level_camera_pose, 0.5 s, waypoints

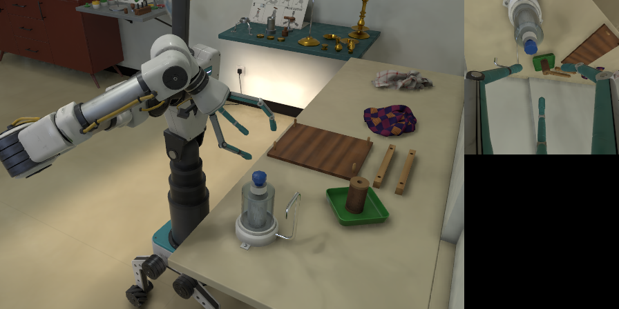R 57 503 841, 63 76 17, 35 -46 81, 89, tips 0 -51 199, 44 25 199, -44 26 199. Camera 806, 0 55 84, 100 0 0
R514626460563576517535454581089t500500500i500500500m500500500

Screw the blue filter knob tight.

R514625460566573518532452582090i501500500
